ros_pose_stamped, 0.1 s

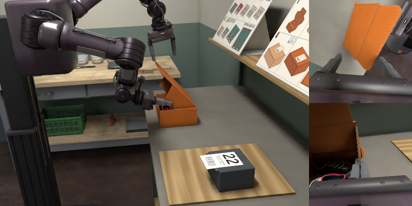R 515 -2 963, 96 -1 -27, -1 -100 -2, 2. L 516 148 1143, 13 0 -99, -95 -29 -12, 95. Base. Camera 363 -1213 1449, 7 93 -37, 99 -9 -5
right_pose: {position: {x: 0.5150, y: -0.0020, z: 0.9634}, orientation: {x: -0.795, y: 0.010, z: -0.606, w: 0.002}}
right_gripper: {position: 0.0020}
left_pose: {position: {x: 0.5162, y: 0.1480, z: 1.1429}, orientation: {x: -0.802, y: 0.593, z: -0.052, w: 0.039}}
left_gripper: {position: 0.0949}
base: {forward: 0.0000, left: 0.0000, turn_left: 0.000}

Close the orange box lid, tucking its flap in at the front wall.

right_pose: {position: {x: 0.5159, y: -0.0027, z: 0.9629}, orientation: {x: -0.795, y: 0.011, z: -0.607, w: 0.001}}
right_gripper: {position: 0.0005}
left_pose: {position: {x: 0.5445, y: 0.1272, z: 1.1290}, orientation: {x: -0.740, y: 0.672, z: -0.015, w: 0.013}}
